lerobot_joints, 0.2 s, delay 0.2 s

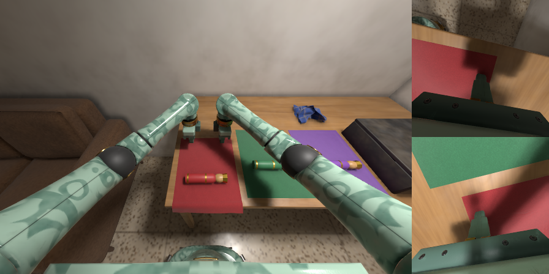R joints 65 6 -53 61 85 -120 -9, 579 -78 13, -1 0 -100, -100 0 1, 0. L joints 64 3 -50 59 81 -121 -9, 580 69 13, 0 1 -100, 100 -1 0, 0. Torso joints 277. Base. Head 0 50. Camera 167 0 527, 64 0 -77, 0 -100 0
{"right_j1.pos": 64.8, "right_j2.pos": 5.6, "right_j3.pos": -52.7, "right_j4.pos": 60.9, "right_j5.pos": 84.5, "right_j6.pos": -119.7, "right_j7.pos": -8.6, "right_grip.pos": 0, "left_j1.pos": 64.0, "left_j2.pos": 2.9, "left_j3.pos": -50.0, "left_j4.pos": 59.4, "left_j5.pos": 81.3, "left_j6.pos": -121.2, "left_j7.pos": -9.4, "left_grip.pos": 0, "t1.pos": 276.7, "forward.pos": 0.0, "left.pos": 0.0, "turn_left.pos": 0.0, "pan.pos": -0.1, "tilt.pos": 50.0}

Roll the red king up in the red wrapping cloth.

{"right_j1.pos": 69.7, "right_j2.pos": 0.7, "right_j3.pos": -52.1, "right_j4.pos": 45.7, "right_j5.pos": 79.9, "right_j6.pos": -112.0, "right_j7.pos": -19.3, "right_grip.pos": 2, "left_j1.pos": 69.6, "left_j2.pos": -1.9, "left_j3.pos": -49.8, "left_j4.pos": 43.7, "left_j5.pos": 76.5, "left_j6.pos": -112.4, "left_j7.pos": -20.3, "left_grip.pos": 2, "t1.pos": 276.4, "forward.pos": -0.1, "left.pos": -0.1, "turn_left.pos": 0.0, "pan.pos": -0.2, "tilt.pos": 50.0}
